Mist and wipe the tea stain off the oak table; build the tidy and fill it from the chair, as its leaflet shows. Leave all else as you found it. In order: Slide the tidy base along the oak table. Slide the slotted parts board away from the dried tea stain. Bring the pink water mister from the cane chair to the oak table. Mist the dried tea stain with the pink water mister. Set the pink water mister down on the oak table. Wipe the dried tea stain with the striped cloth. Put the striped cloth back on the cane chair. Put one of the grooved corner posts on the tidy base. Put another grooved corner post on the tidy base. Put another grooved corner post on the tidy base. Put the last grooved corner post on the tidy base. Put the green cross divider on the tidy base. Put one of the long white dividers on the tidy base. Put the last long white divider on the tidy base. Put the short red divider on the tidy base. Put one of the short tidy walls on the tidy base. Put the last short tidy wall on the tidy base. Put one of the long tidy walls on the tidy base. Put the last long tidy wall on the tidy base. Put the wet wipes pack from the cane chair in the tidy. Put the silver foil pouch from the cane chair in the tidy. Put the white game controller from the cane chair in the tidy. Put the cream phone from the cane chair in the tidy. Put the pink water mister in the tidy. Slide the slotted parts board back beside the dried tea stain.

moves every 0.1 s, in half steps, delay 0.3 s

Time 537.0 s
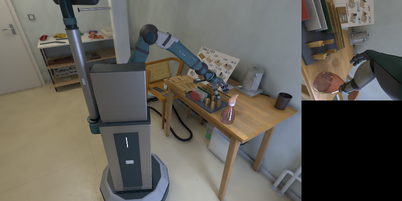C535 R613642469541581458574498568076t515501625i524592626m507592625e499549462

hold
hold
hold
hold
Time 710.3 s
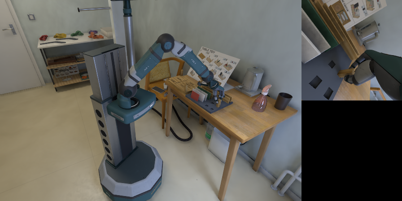C535 R620668490515596475586500552007t515531625i516561626m506544575e521562473

Rt501512496i502489495
Rm500500497
Rt501511497m500500497
Ri501490497m500500497
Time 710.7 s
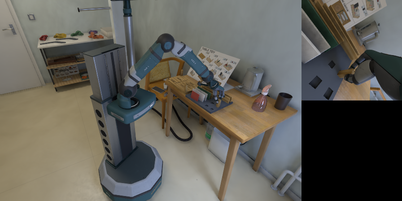C535 R620668490515596475586500552005t515531624i516559626m506544573e521562473

Rm500500497
hold
Rm500500497
R500498500
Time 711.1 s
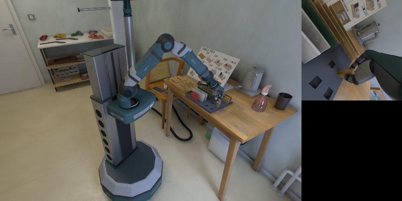C535 R620668490515596475586500552005t515532624i516559625m506544570e521562473

R500488500
R500472500m500500497
R500442500
R500416500
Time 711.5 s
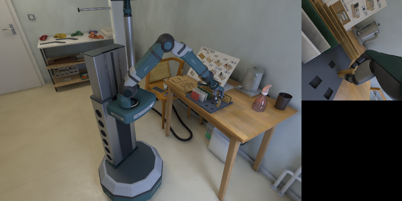C535 R620668490515596475586500552005t515532624i516559625m507544567e521562473

R500402500
R500406500
R500440500
R500476500m500501499
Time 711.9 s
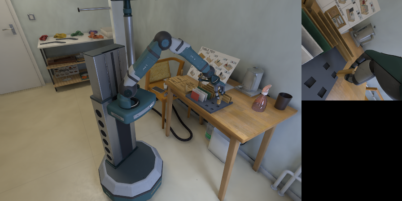C535 R620654490516596475586500552005t515532624i516559625m507544564e514557472

hold
hold
hold
B496500498
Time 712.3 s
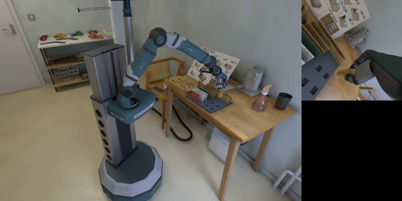C535 R620644490515596475586500552005t515532624i516559625m507545563e511554471

B490500494
B483500490
B476500486
B468501481
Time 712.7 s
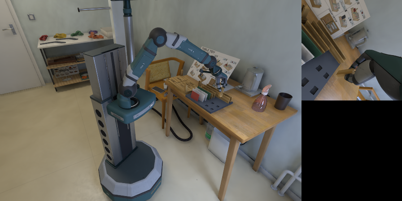C535 R619644490515596475586500551005t515532624i516559625m507545563e509554472

B461501477
R498498498 B455501474
B449501472
B444502467
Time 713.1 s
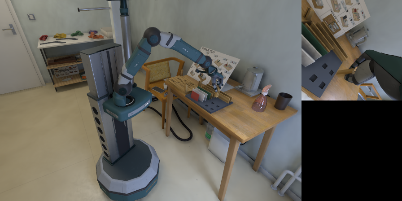C535 R611644489514596474588500547005t515532624i516559625m507545563e503554475

B439502465
B435502463
R500500500 B432502462
B429503459
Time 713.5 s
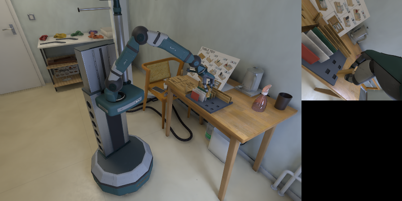C535 R595644489512596473592500539005t515532624i516559625m507545563e487554484

B426503457
B425503457
B425503457
B425503457
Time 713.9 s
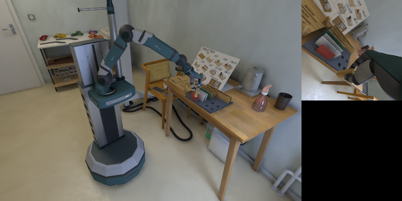C535 R575644491508596472596500528005t515532624i516559625m507545563e467555499

B425503458
B427503458
B429503459
B432503462
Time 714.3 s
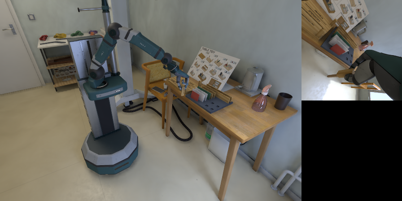C535 R552644496505596471599500516005t515532624i516559625m507545563e447555518

B436502464
B441502467
B445502469
B450502472
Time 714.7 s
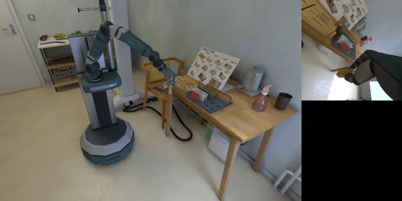C535 R530644505501596470600500503005t515532624i516559625m507545563e426554542

B456502476
B463501480
B470501484
R502500502 B477501487
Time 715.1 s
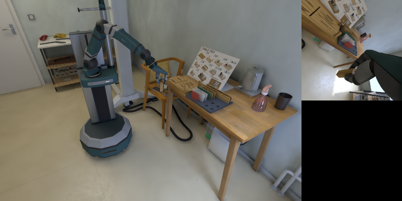C535 R518644511499596470600500495005t515532624i516559625m507545563e418554555

B484501491
B491501496
hold
hold
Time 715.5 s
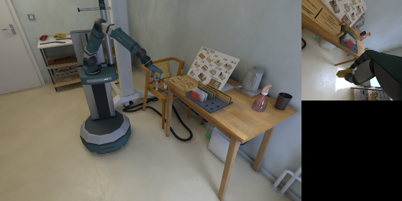C535 R510644516497596471600500490005t515532624i516559625m507545563e412555566

hold
hold
hold
hold
